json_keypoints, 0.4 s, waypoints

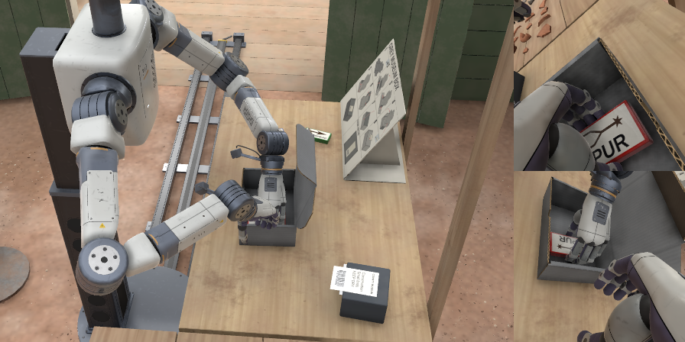R 404 -221 952, 0 -1 -100, 47 88 -1, 55, tips 15 11 124, 21 82 126, 4 82 125, -13 82 122, -27 84 109. L 428 -48 821, -1 0 -100, -3 100 0, 55, tips 16 -9 124, 21 -78 126, 4 -78 126, -12 -78 122, -28 -74 109. Base. Camera 484 -1335 2134, -5 75 -66, 100 6 0
{"right": {"points": [404.2, -219.3, 1072.4, 386.3, -253.8, 952.8, 421.8, -187.4, 952.0], "thumb": [15.1, 11.5, 124.1], "index": [21.0, 81.8, 125.7], "middle": [3.7, 81.7, 125.2], "ring": [-12.7, 81.9, 122.0], "little": [-27.4, 84.0, 109.0]}, "left": {"points": [428.5, -47.9, 941.2, 426.6, -11.0, 821.1, 428.7, -85.7, 821.4], "thumb": [15.5, -8.7, 124.3], "index": [21.2, -78.4, 125.5], "middle": [4.0, -78.5, 125.6], "ring": [-12.4, -78.2, 121.7], "little": [-27.5, -74.3, 109.1]}, "base": [0.0, 0.0, 0.000]}

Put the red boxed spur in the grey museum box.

{"right": {"points": [404.1, -219.3, 1072.4, 386.2, -253.8, 952.8, 421.8, -187.4, 952.1], "index": [21.0, 82.4, 125.2], "middle": [3.7, 81.9, 125.2], "ring": [-12.7, 82.2, 121.9], "little": [-27.0, 84.4, 109.3]}, "left": {"points": [428.6, -47.9, 941.7, 426.3, 2.1, 821.5, 429.2, -98.7, 821.8], "thumb": [15.2, 4.1, 124.3], "index": [21.2, -94.9, 125.5], "middle": [3.9, -95.1, 125.6], "ring": [-12.4, -94.9, 121.7], "little": [-27.6, -93.2, 107.2]}, "base": [0.0, -0.1, 0.000]}
